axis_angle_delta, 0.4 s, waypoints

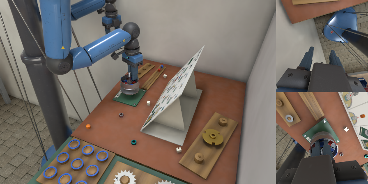R 315 -124 108, 3 -5 -100, 51 -86 6, 12. L 251 180 175, 2 0 -100, -86 -50 -1, 49. Base. Camera 170 -992 704, 15 77 -62, 98 -18 1

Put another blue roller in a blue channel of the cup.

right position: 0.1 -0.1 -0.4; rotation: 0.00 0.03 -1.00 2.5; gripper: 1.0
left position: 0.0 0.0 0.0
base: 0.0 0.0 0.0
